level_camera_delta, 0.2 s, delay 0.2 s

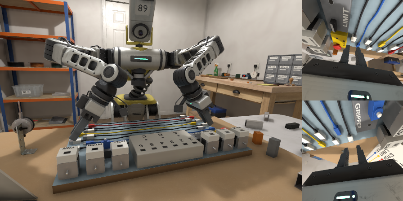R -219 208 437, -54 82 -18, 32 0 -95, 25. L 227 208 586, 54 82 18, -31 -1 95, 19. Base. Camera 285, 1 22 97, 100 -3 0

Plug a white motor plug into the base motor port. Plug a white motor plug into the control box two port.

R500502500500501500500 L500503500499499499500 B500500500
